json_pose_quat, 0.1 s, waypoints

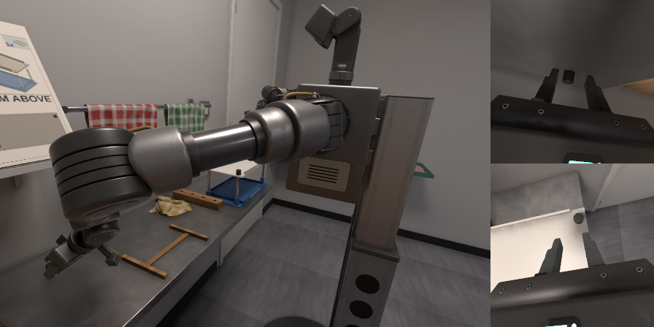R 505 -453 233, 41 0 -91, -1 -100 0, 34. L 628 464 28, 66 11 -74, -17 99 0, 45. Base. Camera 10 768 487, 36 -89 -28, -92 -39 7
{"right": {"position": [0.505, -0.453, 0.233], "rotation": [0.001, 0.978, -0.005, 0.211], "gripper": 0.034}, "left": {"position": [0.628, 0.464, 0.028], "rotation": [0.359, -0.079, 0.930, 0.029], "gripper": 0.045}, "base": [0.000, 0.000, 0.000]}

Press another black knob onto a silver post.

{"right": {"position": [0.505, -0.454, 0.234], "rotation": [0.003, 0.978, -0.004, 0.210]}, "left": {"position": [0.641, 0.465, 0.024], "rotation": [0.358, -0.079, 0.930, 0.029], "gripper": 0.036}}
